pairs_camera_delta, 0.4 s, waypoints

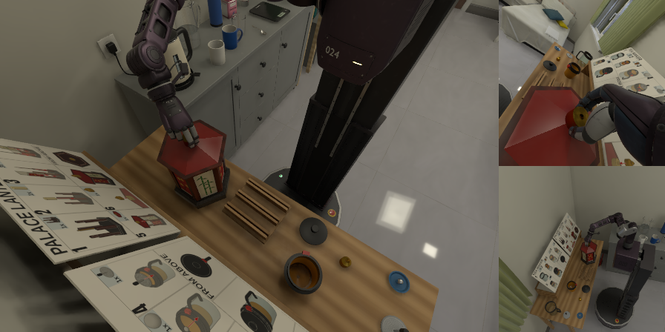R -158 -73 622, 3 58 82, 56 67 -49, 28, tips 12 19 104, 20 59 106, 5 59 106, -9 36 47, -18 35 43. Base. Camera 732, 1 -54 -84

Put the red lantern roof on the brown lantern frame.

position x=+0 y=+3 z=+2 rotation rx=-1.5 ry=-0.6 rz=+0.4 grip=-15 thumb thumb_x=+3 thumb_y=+24 thumb_z=-8 index index_x=-2 index_y=-15 index_z=-4 middle middle_x=+0 middle_y=-9 middle_z=-3 ring ring_x=+0 ring_y=-1 ring_z=+0 little little_x=+0 little_y=+0 little_z=+0 | base forward=+0 left=+0 turn_left=+0.0
